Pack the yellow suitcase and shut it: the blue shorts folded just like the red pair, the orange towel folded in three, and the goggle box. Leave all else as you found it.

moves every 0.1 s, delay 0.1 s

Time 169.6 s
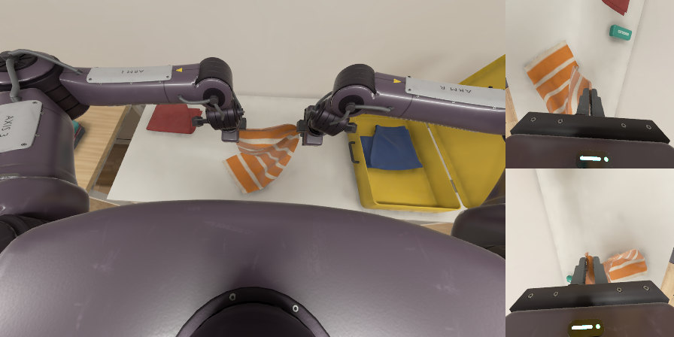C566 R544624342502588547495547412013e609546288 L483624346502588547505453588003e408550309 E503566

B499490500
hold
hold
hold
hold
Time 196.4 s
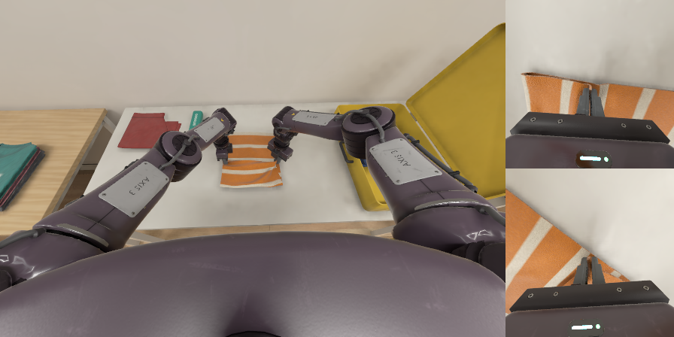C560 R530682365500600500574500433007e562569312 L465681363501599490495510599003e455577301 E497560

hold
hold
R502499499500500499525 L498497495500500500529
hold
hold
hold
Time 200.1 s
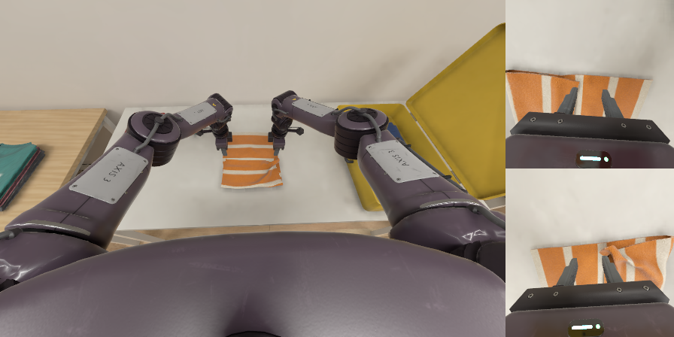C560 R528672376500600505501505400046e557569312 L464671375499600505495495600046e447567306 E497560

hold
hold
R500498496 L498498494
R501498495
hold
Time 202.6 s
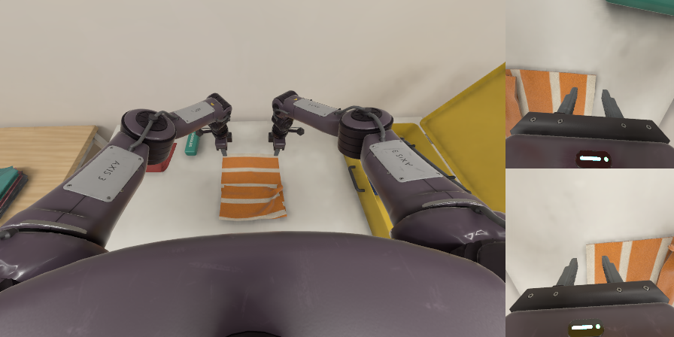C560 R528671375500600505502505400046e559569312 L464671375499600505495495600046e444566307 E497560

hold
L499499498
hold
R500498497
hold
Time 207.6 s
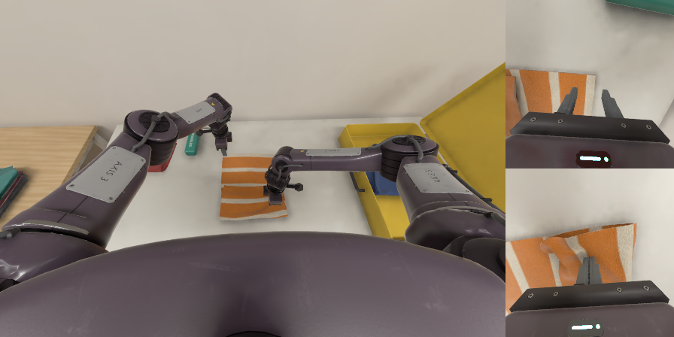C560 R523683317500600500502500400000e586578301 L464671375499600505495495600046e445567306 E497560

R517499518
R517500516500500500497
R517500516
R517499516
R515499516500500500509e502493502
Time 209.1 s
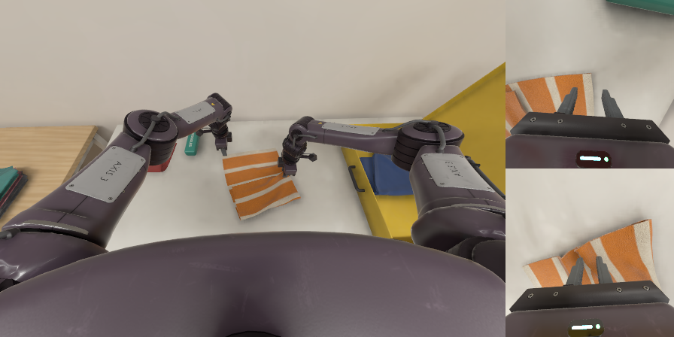C560 R537674347500600503502503400028e588569304 L464671375499600505495495600046e445567306 E497560

R497496518501501500504
R496497518
R496497518501500500503
R495497517
R494498515501500500503
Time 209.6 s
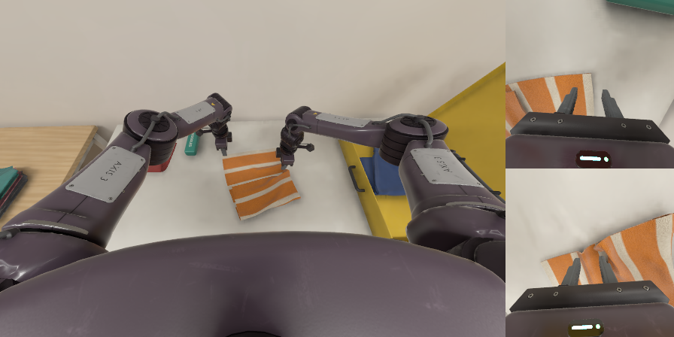C560 R535673357500600504501504400035e581569307 L464671375499600505495495600046e445567306 E497560

R494498514
R494498513500501500503
R494499512
R494499511501500500500
R495498511
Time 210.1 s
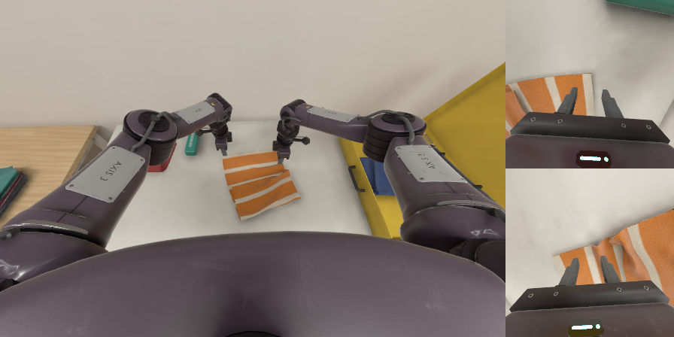C560 R531673365499600505501505400041e573570310 L464671375499600505495495600046e445567306 E497560

R495498510501500500503
R495499508
R496499507
R496499506
R496498505
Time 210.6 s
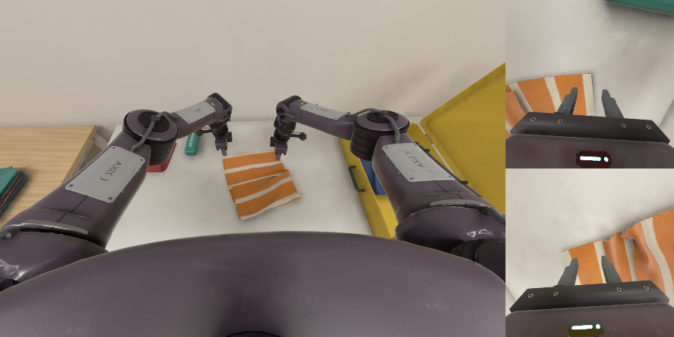C560 R529673371499600505501505400044e566570311 L464671375499600505495495600046e445567306 E497560

R497498504
R498499502500501500503
R499499500
hold
hold
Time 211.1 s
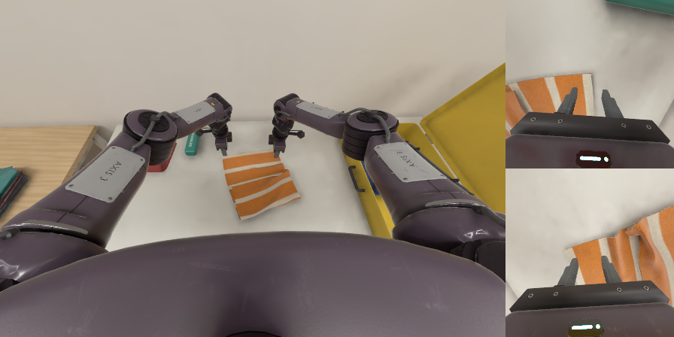C560 R528672373499600505500505400047e562570311 L464671375499600505495495600046e445567306 E497560

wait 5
R501499498
hold
hold
R500499498
R499499501500498500500 L499499494500498500500
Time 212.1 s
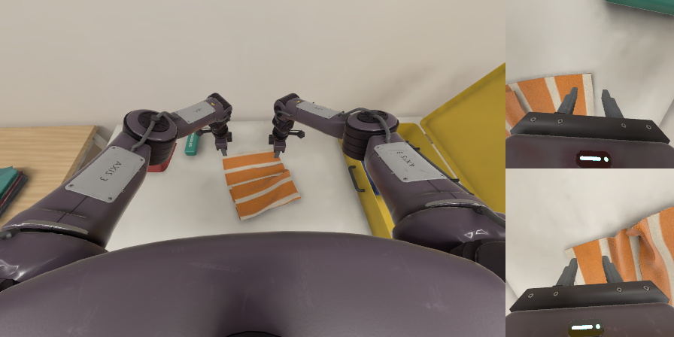C560 R528673373499600505500505400047e562570311 L464671375499600505495495600046e445567306 E497560

R498499504499496499497 L499499492499495500497
R499499506498495499500 L498500492498493499500
R498499507498495499500 L497501491498493499500
R498502505499495500500e458504495 L498500490499493500500
R498499505500495500500e468502494 L498500490499493500500
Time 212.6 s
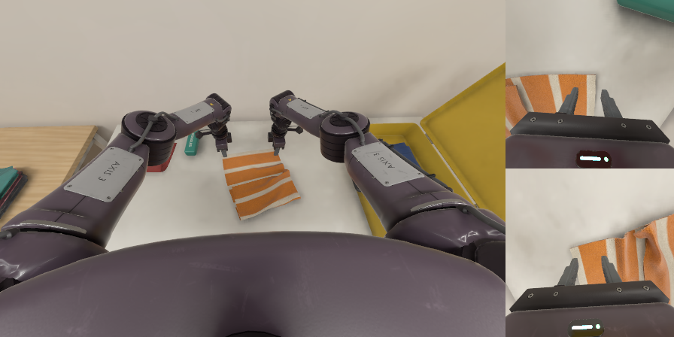C560 R527674377499600502509502400044e546571310 L464672372500600502483498599043e444567306 E497560

R499493507500495499500e476502495 L497499491498494500500
R497492506500495500500e487500498 L499500491498494499500
R501496500499497500500e496499500
Re499501499 L499499495500498500500
hold
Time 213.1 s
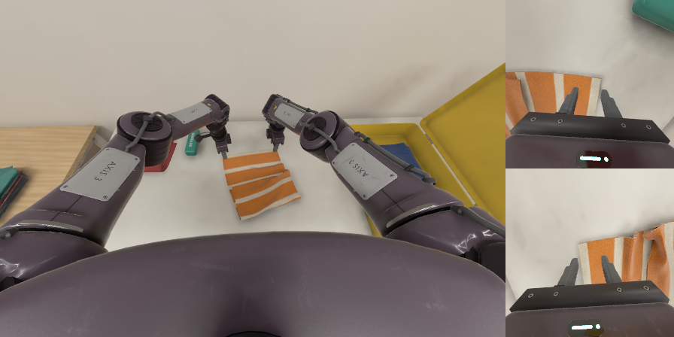C560 R526672381500600500515500401044e540570310 L463672370500600500474500597043e442568306 E497560

R501499495500500500500
hold
hold
hold
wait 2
R503497495 L501499498
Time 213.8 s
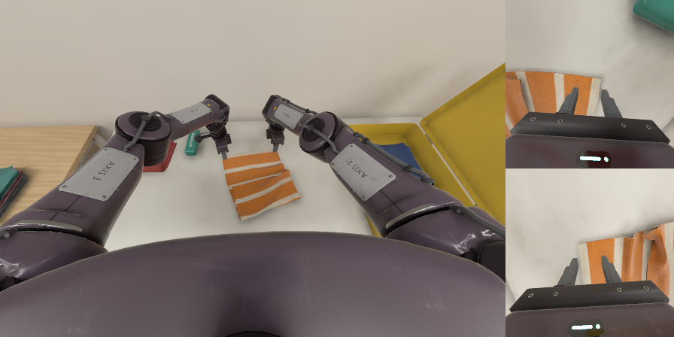C560 R526673381500600500516500401044e540571310 L463672370500600500474500597043e442567306 E497560

hold
hold
hold
L499498496
R501499496
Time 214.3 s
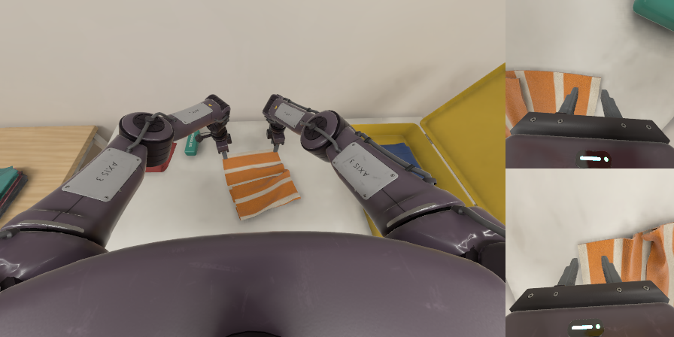C560 R526672381500600500516500401044e540570310 L464672370500600500474500597043e443568306 E497560

R501503496e499507499 L499503496e507508499
R501511495e499514500 L500512496e508517499
R502518496e498522498 L500519497e509523499
R501520496e496525498 L500520498e509524499
R500516496e498522499 L500517497e506522499
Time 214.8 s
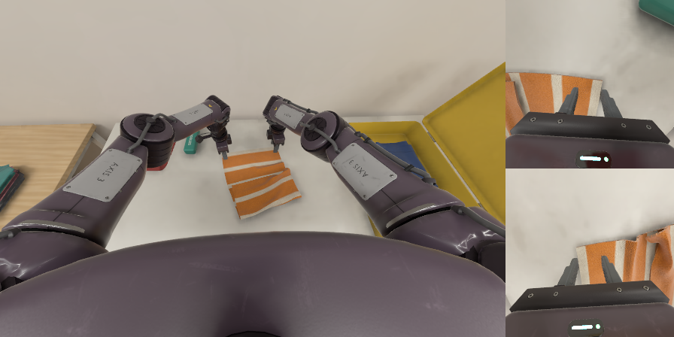C560 R527673381500600500515500401044e540572310 L463673370500600500474500597043e444570306 E497560

R501510496e500515500 L499510496e503516500
Re499507500 Le502507501
hold
hold
hold
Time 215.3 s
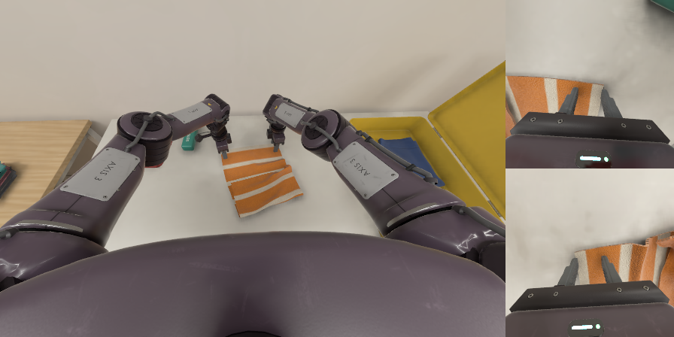C560 R527672381500600500515500401044e541570310 L463672370500600500474500597043e443568306 E497560

hold
R500499496 L499500497
R500500496 L499502497
R501501495 L499504496
R501501494 L499504496500501500497
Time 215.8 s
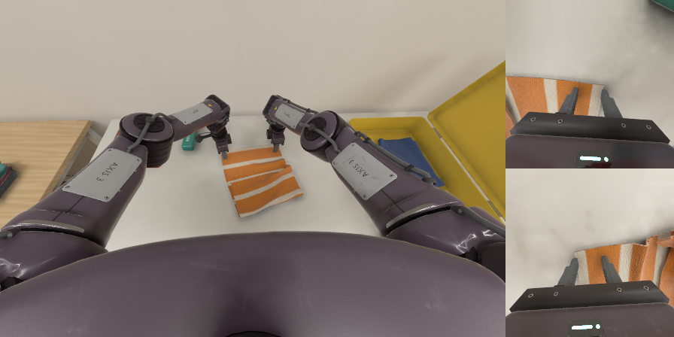C560 R526673381500600500516500401044e540571310 L463673370500600500474500597043e444569306 E497560

R501500494500500500497 L499503496
R501500495 L499502496500500501500
L499501496500500501496
R500501496 L499501496500500500509
hold
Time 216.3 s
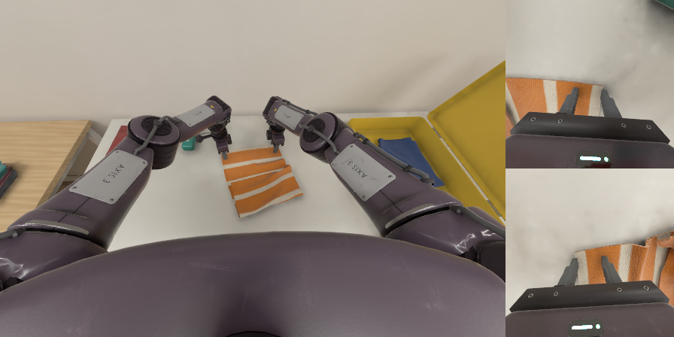C560 R526674381500600500516500401041e540571310 L463674371500600500475500597039e446569306 E497560

hold
hold
hold
R501500496500500500495 L499501495500500500494
R501500495
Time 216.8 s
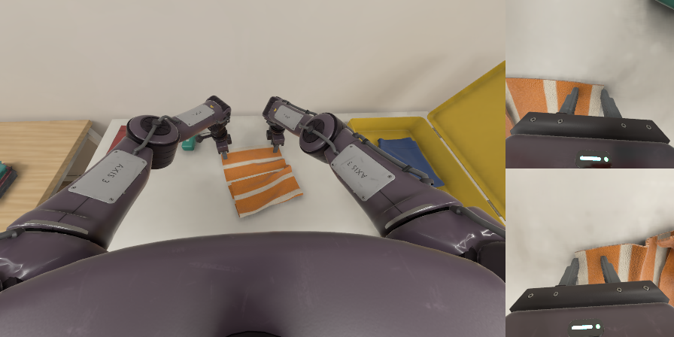C560 R526674381500600500516500401041e540571310 L463673371500600500475500597042e445569306 E497560

R501500494500500500490 L500501494500500500490
R501500494 L500501493
R501500494500500500494 L499501494500500500492
R501500493 L499501494
R501501494501500500495 L499501494500500501494
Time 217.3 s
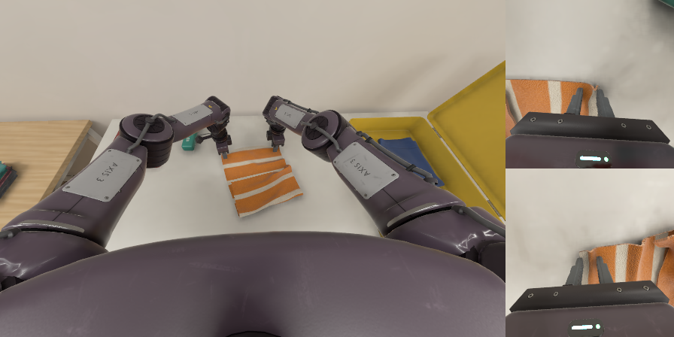C560 R527674380500600500516500401025e541570311 L464673370500600500475500597025e443569306 E497560

R501500494 L500502494
R502500494500500500494 L500502494500500500495
R501501493 L500501494
R501500494500500500495 L500502494500500500494
R502500494 L500502494
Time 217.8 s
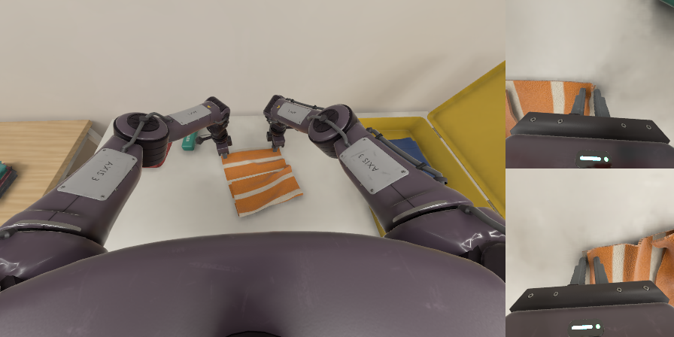C560 R527673378500600500516500401009e545567312 L464674368500600501475499597010e440568306 E497560

R502501495500500500497 L500502494499500500497
R501500494 L500502493
R501500494
R502501494 L500502494
L500502493
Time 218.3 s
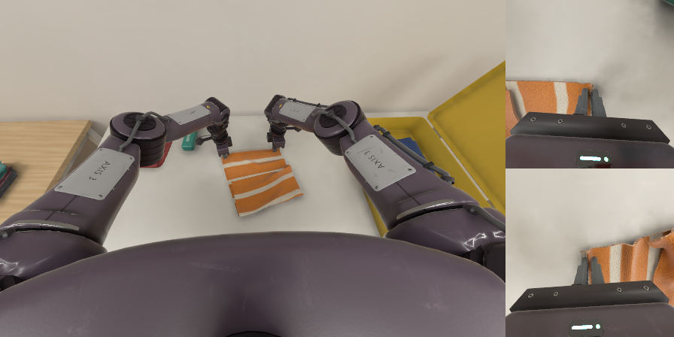C560 R527674377500600500516500401006e547566313 L464673367500600500475500597006e439568306 E497560

R501501495500500500490
hold
hold
R501500496
hold
hold
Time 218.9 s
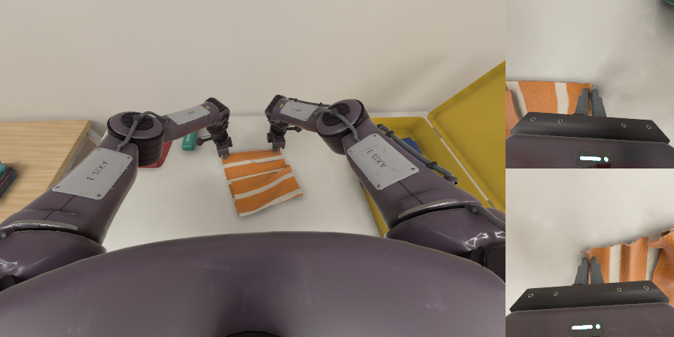C560 R527674377500600501516501401005e548565313 L464673367500600500475500597006e439567306 E497560

R502499496 L500500495500500500500
R502497495500499500500 L500498494501499500500
R502494494501499500500 L500495494501499501500
R501490495502499500500e513496501 L500492493502500501500
R502489494503499501500e518495502 L501490492503500501500
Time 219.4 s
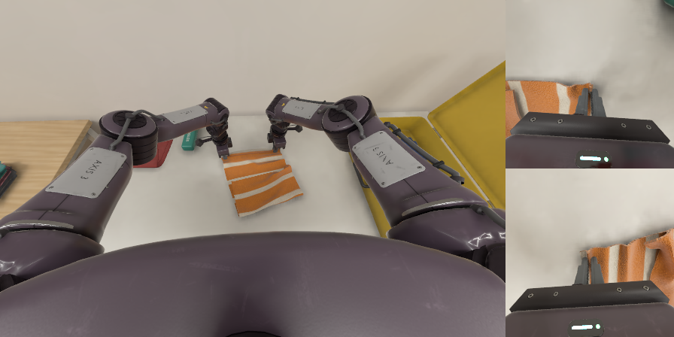C560 R527672375500600502517502401005e554562314 L465672365499600501474498597006e433565306 E497560

R502489493503498501500 L501489491503499501500
R503488492504498501500 L502487490503499501500
R503488491504499501500 L503487488504499501500
R503489491504498501500 L503488487504499501500
R503489491504498501500 L503489486504499501500
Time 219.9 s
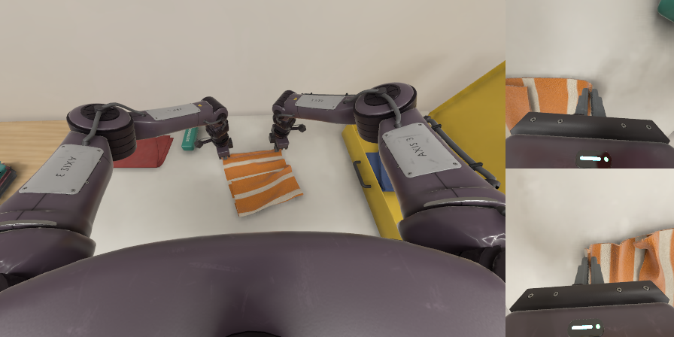C560 R528666372498600508519508402004e567555314 L466666360497600508473491596006e423561305 E497560

R504490491504498501500 L503489486504499501500
R504490491505498501500 L503489486504500501500
R504491490505499501500 L503490486504500501500
R504490490504499501500 L503490485504499501500
R504490490504498501500 L503489485504499501500
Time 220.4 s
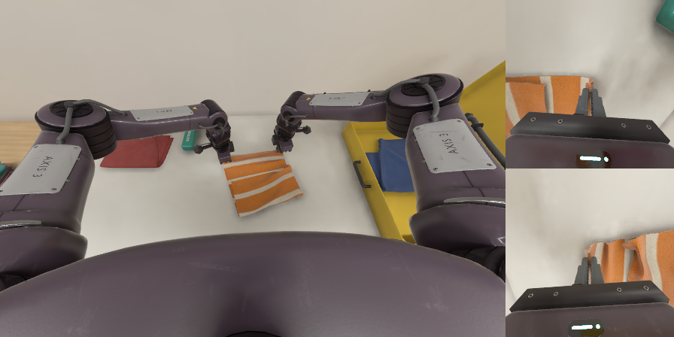C560 R530661367496599516522517404004e579551312 L468660353495599516472483594005e416558303 E497560

R504490490504498500500 L503489486504499502500
R504490490504498501500 L503489487504499502500
R504490490505498501500 L503490486504500501500
R504489490505499501500 L503490486504500501500
R504489490505499501500 L503489486504499502500e500494501
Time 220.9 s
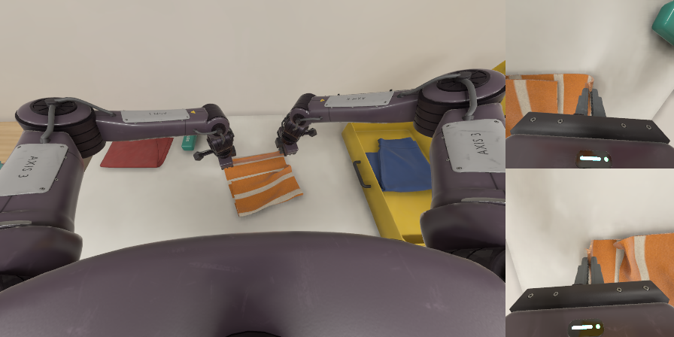C560 R532655362493597524525525406004e588547308 L470655346493597524471475592005e413556302 E497560

R504490490505498501500 L503489487504499502500e502493502
R504490490504498501500 L503489487504500502500
R504490489504499501500 L503490486504500502500
R504489490505499501500 L502490486505500502500
R505490490505498501500 L502490487504500501500
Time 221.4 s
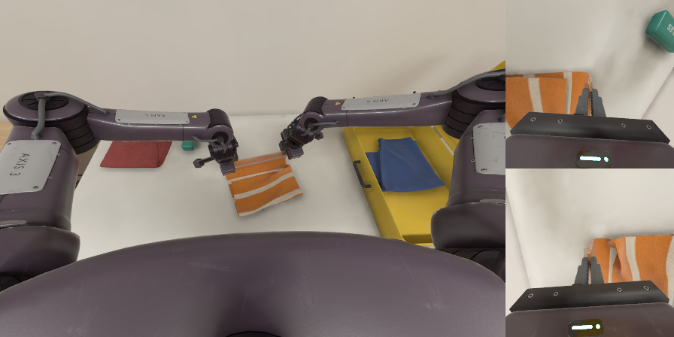C560 R534650357490594532527533409004e597544303 L472649339489594532471466590005e413553303 E497560

R505491491504498501500 L502491488503499501500e504492503
R504493492503499500500 L501493490503499501500e508489503
R503494494503499500500 L501494492503500501500e507489503
R503496495 L500496493502500501500e507490503
R502496496502500500500 L499497495e506491503
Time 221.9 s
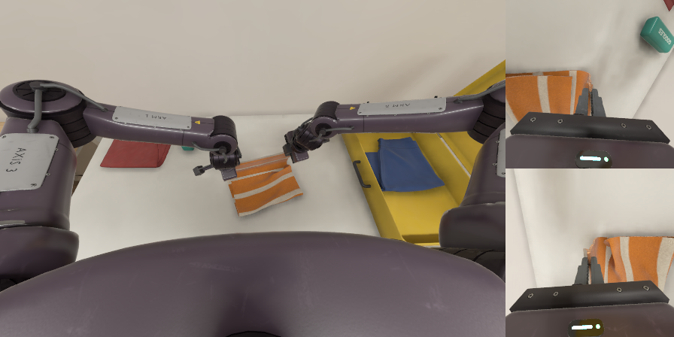C560 R535646353487592537528539413004e602543299 L473645334488592538471460587005e416548305 E497560

Re499498501 L499498496500500501500
hold
L498500499
hold
hold
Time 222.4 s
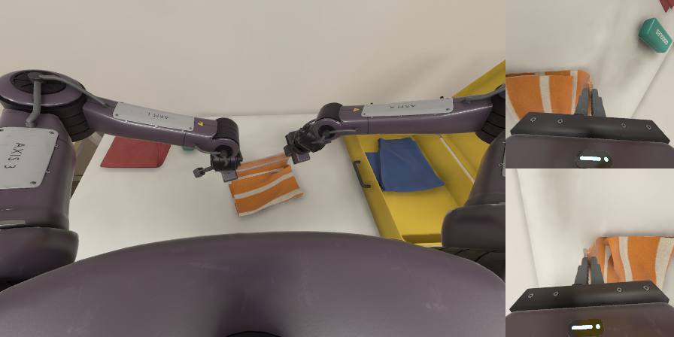C560 R536645352487591538528540413004e603542298 L474644334488591538472460587005e417546305 E497560

hold
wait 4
R500500501 L498500500 B499499500
R499500503 L496500501 B498498500
R498500504 L495500502 B496497500
R497499505 L494500504 B494496500
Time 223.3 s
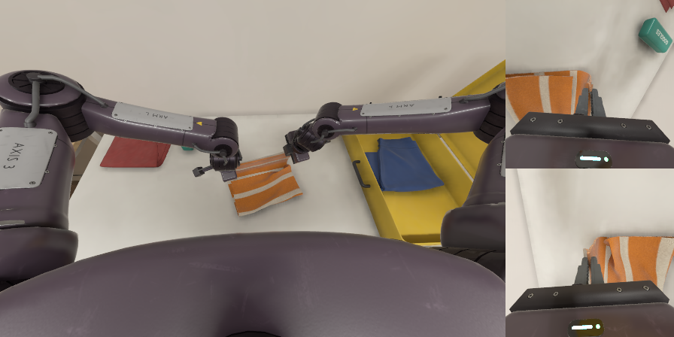C560 R535645353487591538528540413004e602542299 L473644334488592538472460587005e416546304 E497560

R496499506 L493500505 B493495500
R494499507 L492499506 B492494500
R493500509 L491500508 B490494500
R493500510 L490500509 B489493500
R492500510 L489500510 B489492500
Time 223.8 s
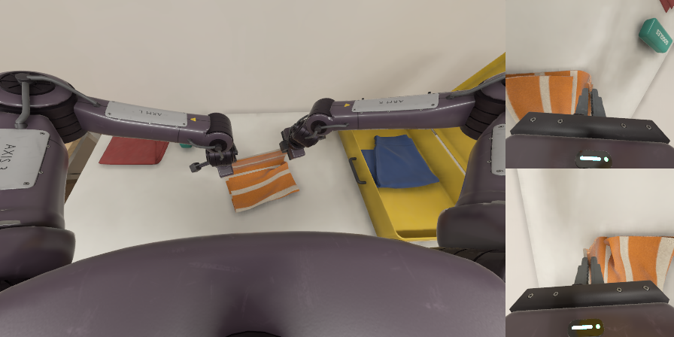C560 R531645358487591538528540413004e598542302 L469644339488592538472460587005e413546303 E497560

R492500511 L489500511 B489491500
R492500512 L489500511 B488491500
R491499512 L489499512 B487491500
R491499511 L488499511 B487491500
R491499511 L488499510 B487491500
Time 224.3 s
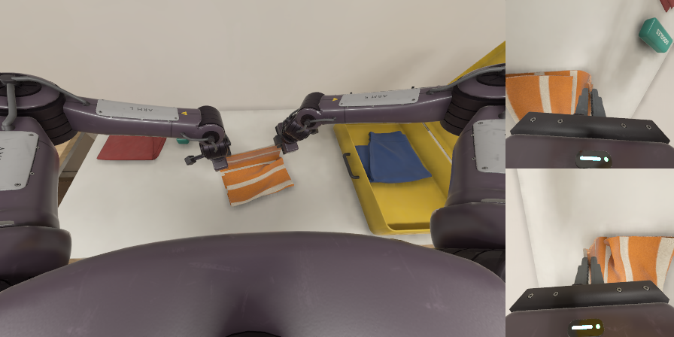C560 R526645364487591538528540413004e592543306 L464644345488592538472460587005e409545301 E497560

R491500511 L488500511 B488491500
R491500511 L489500511 B488492500
R492500511 L490500511 B489492500
R493499510 L490500510 B490493500
R494499509 L491499508 B491493500
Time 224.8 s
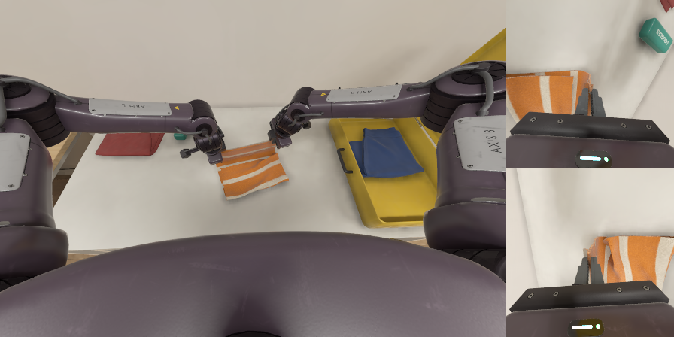C560 R521645371487591538528540413004e586545309 L459644352488592538472460587005e407545300 E497560

R495500507 L492499507 B492494500
R496500505 L493500506 B493495500
R497500504e490499504 L495500504 B495497500
R498499503 L495500503e502498502 B496498500
R499499502 L496499502 B498498500
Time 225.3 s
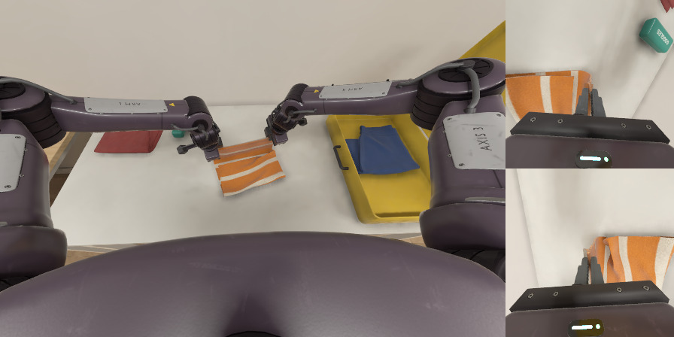C560 R519645374487591538528540413004e582544311 L456644355488592538472460587005e406545300 E497560

R500500501
hold
R501500500
hold
hold
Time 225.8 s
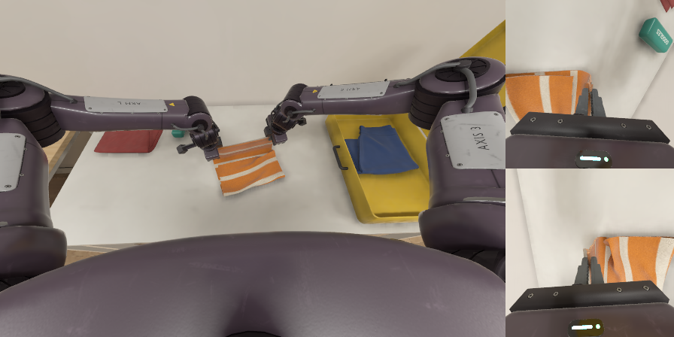C560 R518646374487591538528540413004e582544311 L456644355488592538472460587005e406544299 E497560

R500499499 L500499499
R500499499500500500500 L500499499500500500500
R501500499 L500500498
R501501498501500500500 L500501497501500500500
R502502496502500500500 L501502495502500501500
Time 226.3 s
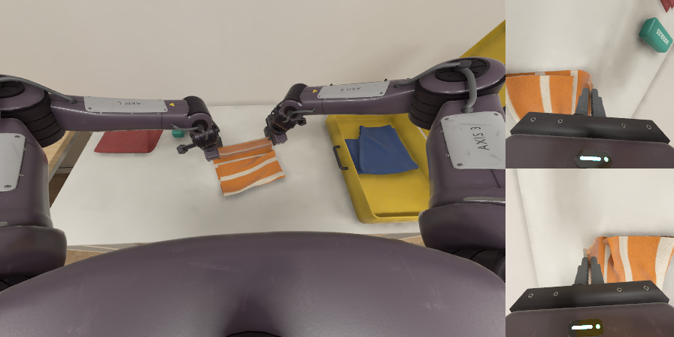C560 R518646374487591539528541413004e582544311 L457645354488591539472459587005e406545299 E497560

R503503494503500501500 L502504493503500501500
R503504492504500501500 L503505491504500501500
R503505490505500501500 L503506489505499502500
R504507489506499502500 L504507488505499502500
R505508489506499502500 L505509487505500502500
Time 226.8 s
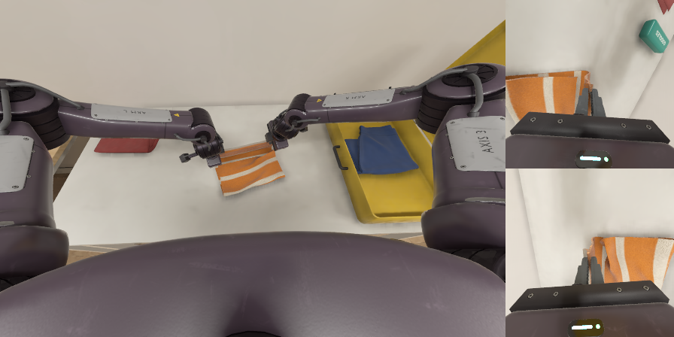C560 R520649370485588545528548417004e587546309 L458648350485588546472452583005e407547300 E497560

R504508488506500502500 L505509487506500502500
R504508488507500502500 L504509487506499502500
R504508488507500502500 L504509487506499502500
R503507489506499502500e511511493 L505508487506500502500
R504508488506499502500e513515491 L505509486506500502500
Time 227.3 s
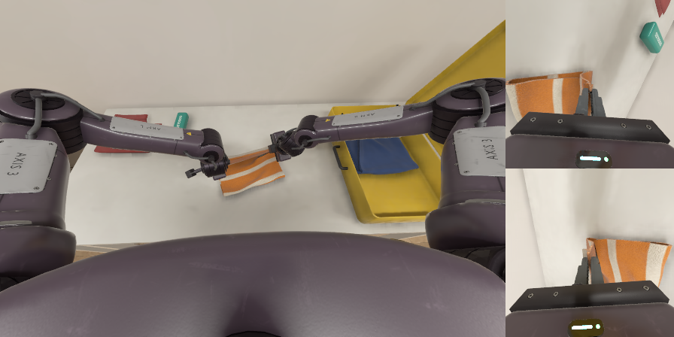C560 R522654364481582555526558423004e594551305 L461654343482582555474442577005e412553302 E497560

R504508488506500502500e510514492 L505509487506499502500
R504509488505500501500e511516491 L505509487505499502500
R504508489505499501500e510514491 L504509488504499502500
R504509489504499502500e508512492 L504510487504500501500
R503509489504499502500e508514491 L504510487504500501500
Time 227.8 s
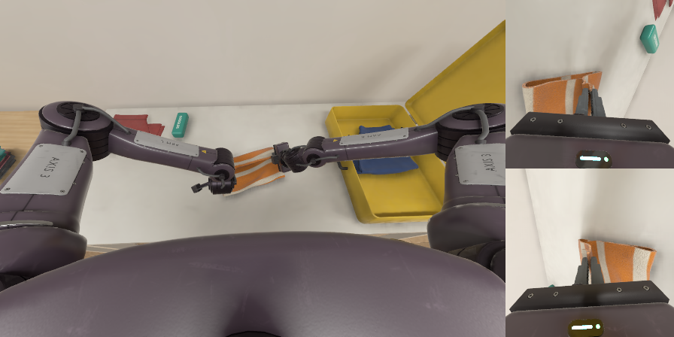C560 R524659358478576561525565428004e600558300 L464659337479576562475434571005e418561304 E497560

R503509488504499501500e508516490 L504510487503499501500
R504509488504500501500e508517489 L505509488504499501500
R503509489504500502500e507515490 L505509488504499502500e516517500
R503508489504500501500e504513492 L505509487503500502500
R503507490503500501500e504512492 L504508488502500501500
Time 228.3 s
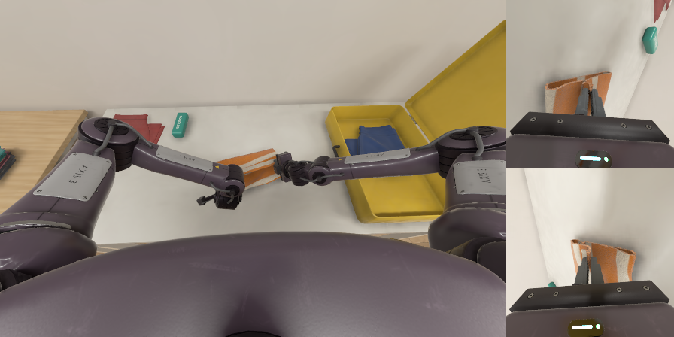C560 R526664352476571566524570433004e604566294 L467665331476571566476429567005e425571304 E497560

R502505490502499501500e503510493 L503506490
R501504492e502507495 L503504491501500500500
R501503494501500500500 L502503493
R500502496 L500503495501500500500
R500500498501500500500
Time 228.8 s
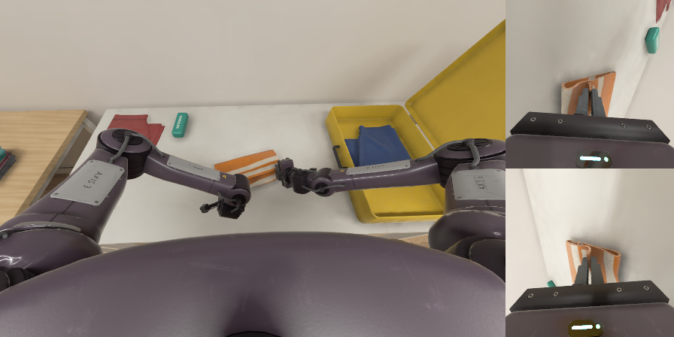C560 R527667348475570567524572434004e605569292 L468668327476570568476428565005e428576302 E497560

hold
R499499499
L500499498
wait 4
R499499500 L500499499
R497500501 L499499500
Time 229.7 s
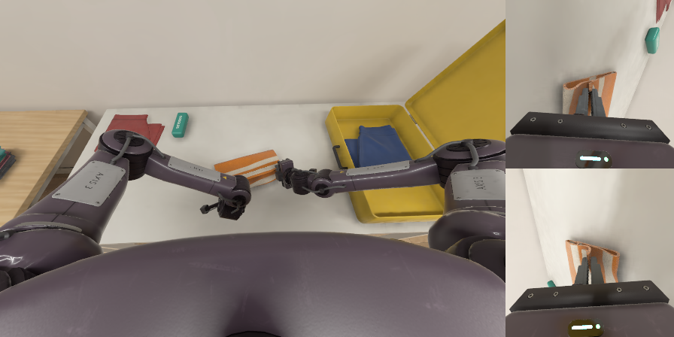C560 R527667348475570567524572435004e605569292 L468668327476570568476428565005e428576302 E497560

R497500501 L499499500
hold
L500499499
hold
R500499499501500500518 L500499499500500500517
hold
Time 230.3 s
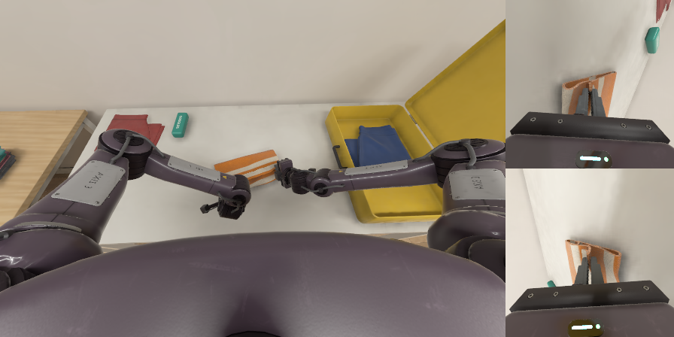C560 R526667349475569568524572435004e605570292 L468668327476570568476428566005e428576302 E497560

R500499499500500500500
hold
hold
hold
hold
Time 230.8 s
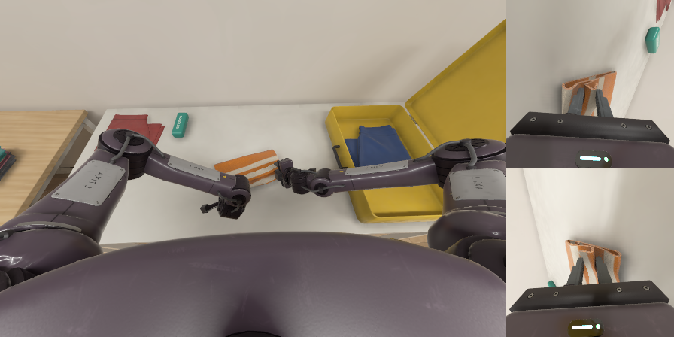C560 R527667349475569568524572435022e605570292 L468668327476570568476428566022e428575302 E497560

R499498499
L499498498
R499497499 L499497498
hold
R500498498499500500500 L500497497
R501497496498500499500 L501497495498500500500
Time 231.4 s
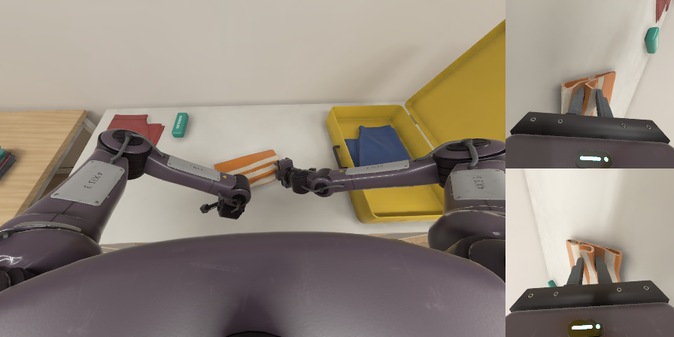C560 R527666349475570567524572434022e606569292 L468667327476570568476428566022e428576302 E497560

R502494493497500498500 L501494493496499499500e500491504
R502491491495500498500 L501491492495499498497e501485506
R501490493493500498500 L502489494494500498500e497482506
R499489496492500497496 L502489496492500497500e491478505
R497490500490500496500 L502490500489500496500e484477502
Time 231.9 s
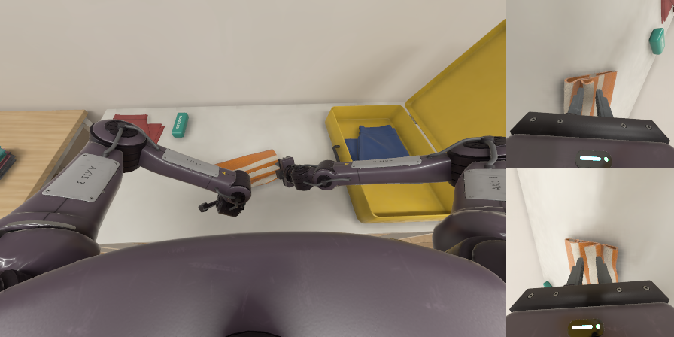C560 R527662346478577559526563427022e608565291 L469662324478577559473437573019e426568305 E497560

R495491503488500495494 L502491504488500496497e480480500
R492492505487500495500 L502491507488500495500e480483497
R490492506487500495500 L503492509487500495500e483484497
R489493507487500495500 L503493511487500495500e485489496
R489494507487500495495 L503494512488500495495e488493496
